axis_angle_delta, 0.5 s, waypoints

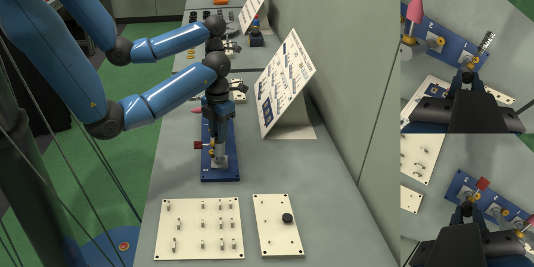R 481 -99 129, 0 0 -100, -45 89 0, 24. L 549 152 152, 0 0 -100, -5 100 0, 24. Base. Camera 257 -886 707, 17 80 -57, 97 -24 -5

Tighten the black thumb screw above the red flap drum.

right position: 0.0 0.0 0.0; rotation: 0.15 0.29 0.95 1.2; gripper: 3.9
left position: -0.1 0.0 0.0; rotation: -0.23 -0.33 0.91 1.1; gripper: 3.9
base: 0.0 0.0 0.0
